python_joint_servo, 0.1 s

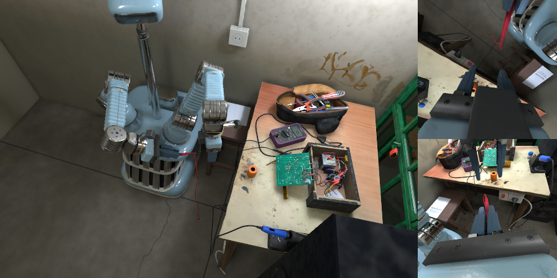R joints -70 52 -54 61 82 90 90, 386 297 886, -35 79 -50, 90 43 5, 8. L joints 10 -5 0 73 -20 107 -82, 347 420 899, -1 -1 -100, -91 -42 1, 51. Torso joints 238. Camera 864 540 1729, -56 -14 -82, -29 96 4
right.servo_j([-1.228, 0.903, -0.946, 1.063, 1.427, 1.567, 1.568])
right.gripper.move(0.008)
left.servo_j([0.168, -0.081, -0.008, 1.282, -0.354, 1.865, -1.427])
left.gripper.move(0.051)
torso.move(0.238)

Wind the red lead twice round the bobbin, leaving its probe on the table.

right.servo_j([-1.244, 0.864, -0.965, 1.141, 1.410, 1.557, 1.458])
right.gripper.move(0.000)
left.servo_j([0.242, -0.080, -0.111, 1.269, -0.346, 1.812, -1.596])
left.gripper.move(0.055)
